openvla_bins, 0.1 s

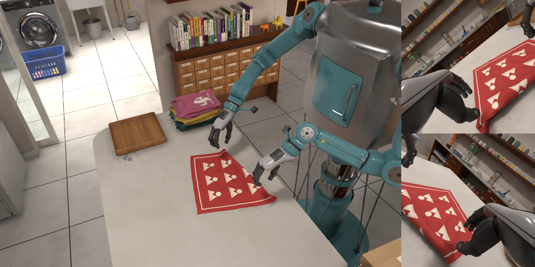R 87 39 1276, 1 87 49, -79 31 -53, 37, tips 15 21 124, 21 73 126, 4 73 125. L 224 160 1091, -8 78 62, 90 -21 38, 37, tips 15 -21 124, 21 -73 125, 4 -73 125. Base. Camera 899, -7 -79 -61

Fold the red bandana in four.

122 126 124 129 133 130 100 128 128 128 128 128 128 128 128 128 118 127 124 130 132 129 99 128 128 128 128 128 128 128 128 128 128 128 128
